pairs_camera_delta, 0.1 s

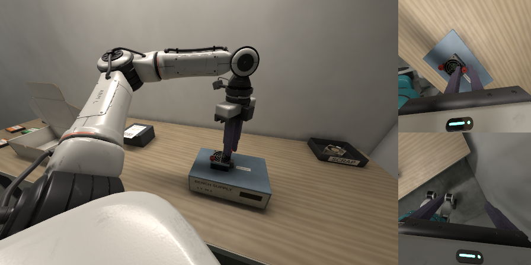R 448 161 -87, 0 86 50, 58 41 -70, 128. L 104 57 443, 0 86 50, 74 -34 58, 25. Base. Head 54 30. Camera 401, 0 -86 -50

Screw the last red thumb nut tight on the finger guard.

R: position x=+0 y=+0 z=+0 | L: rotation rx=+0.0 ry=-19.0 rz=-11.1 | base forward=+0 left=+0 turn_left=+0.0
